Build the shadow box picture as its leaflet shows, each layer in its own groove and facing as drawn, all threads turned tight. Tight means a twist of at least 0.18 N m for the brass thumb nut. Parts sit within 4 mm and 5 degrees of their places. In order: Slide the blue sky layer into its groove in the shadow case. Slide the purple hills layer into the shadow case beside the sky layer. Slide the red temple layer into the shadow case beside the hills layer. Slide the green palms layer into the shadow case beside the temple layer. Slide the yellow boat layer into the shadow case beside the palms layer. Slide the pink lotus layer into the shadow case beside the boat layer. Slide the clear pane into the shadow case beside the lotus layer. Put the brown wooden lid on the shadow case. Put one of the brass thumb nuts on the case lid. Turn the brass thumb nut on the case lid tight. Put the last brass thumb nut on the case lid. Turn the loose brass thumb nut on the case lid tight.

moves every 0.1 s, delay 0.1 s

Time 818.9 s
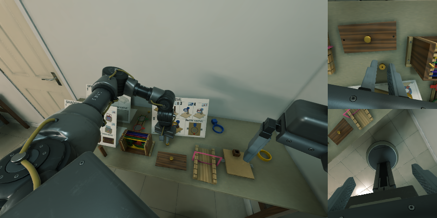C541 R550559269500600500581500442110e602484230 L503657355500600499407500536020e446562364 E536540

L551502488501451500500e553501494
L551502488500452500500e551499492
Re499502498 L550502489500452500500e548505489
L549502488500451500500e548503486
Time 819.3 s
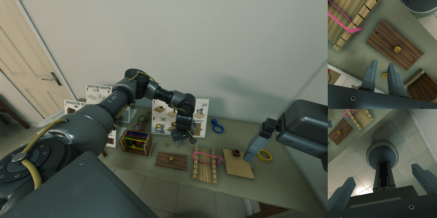C541 R550558269500600500581500442110e601483229 L525658350500600500406499466020e468563361 E536540

L550501489501452499500e547501483
L550503489501453500500e547508479
L544502490500458500500e539507480
L533502491500468500500e530501483
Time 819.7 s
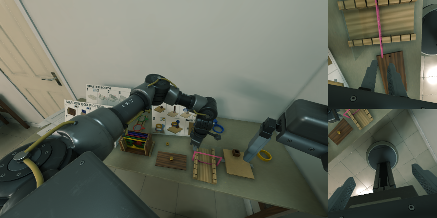C541 R550559269500600500581500442110e602484229 L546659345500600500451500413020e489566354 E536540

L520500496500480499500e518498490
L508499499500491499500
L500500500
L499500500
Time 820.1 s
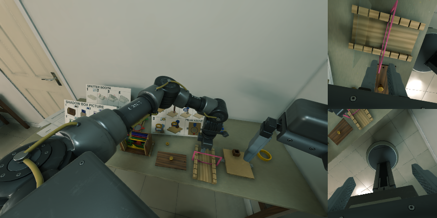C541 R550558269500600500581500442110e601484229 L553659343500600500475500403020e498566349 E536540

hold
L500507500
L500518500
L500523500
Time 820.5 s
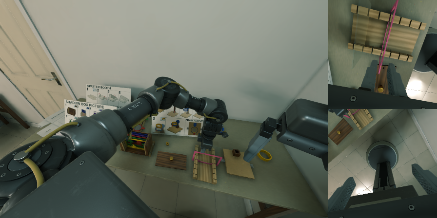C541 R550558269500600500581500442110e601484229 L553661343500600500475500403020e498567349 E536540

L500521500
L500514500501500500480
hold
L500501500
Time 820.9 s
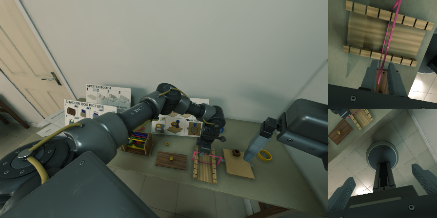C541 R550558269500600500581500442110e602484229 L554669343500600500474500403013e500573347 E536540

hold
hold
hold
L500494500
L500485500
